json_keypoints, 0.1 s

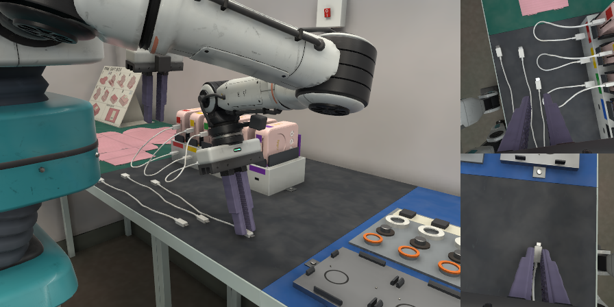R 380 -162 15, -3 -31 -95, -100 8 1, 12. L 401 177 188, 1 17 -98, 100 -7 0, 22. Base. Camera -84 -599 349, 67 69 -28, 72 -70 0
{"right": {"points": [383.5, -124.5, 129.3, 395.4, -162.8, 15.1, 363.7, -160.3, 15.4]}, "left": {"points": [399.9, 156.4, 305.7, 422.2, 175.8, 187.5, 380.4, 178.6, 187.6]}, "base": [0.0, 0.0, 0.000]}

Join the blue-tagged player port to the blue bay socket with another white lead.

{"right": {"points": [383.2, -127.8, 133.8, 388.9, -165.6, 19.6, 369.0, -164.0, 19.8]}, "left": {"points": [400.1, 151.4, 301.2, 422.3, 170.8, 183.0, 380.5, 173.6, 183.1]}, "base": [0.1, 0.0, 0.000]}
